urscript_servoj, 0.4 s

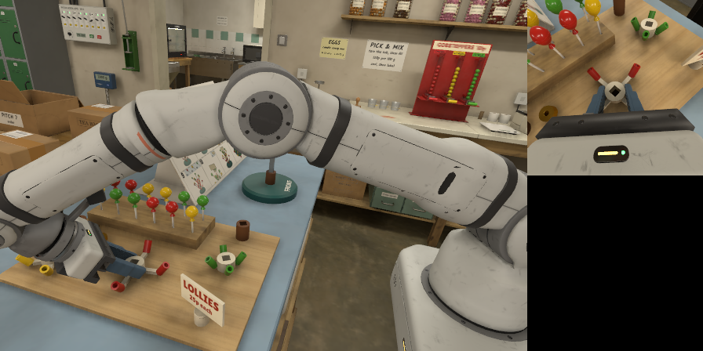R joints -20 66 56 -25 97 -30, 644 118 27, -39 -59 -71, -83 56 0, 35. Torso joints 527. Base. Camera 322 466 421, 23 -88 -42, -95 -29 8
servoj([-0.3541, 1.1475, 0.9715, -0.4295, 1.6878, -0.5252])
rq_move(174)
set_torso([0.527])
set_base([0.000, 0.000, 0.0000])

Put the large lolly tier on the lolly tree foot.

servoj([-0.3481, 1.0920, 0.9954, -0.4351, 1.7139, -0.5431])
rq_move(255)
set_base([0.000, 0.000, 0.0001])
